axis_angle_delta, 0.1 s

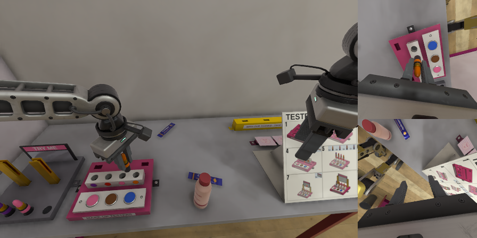R 320 -310 252, 0 0 -100, 79 -62 0, 56. L 416 116 127, 0 0 -100, -84 54 0, 19. Base. Camera 126 -11 494, 79 -9 -60, -12 -99 0

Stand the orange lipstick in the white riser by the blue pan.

right position: 0.0 0.0 0.0; rotation: 0.01 -0.82 -0.57 0.1
left position: 0.4 -1.7 -1.8; rotation: -0.71 -0.70 -0.07 0.4; gripper: 1.7
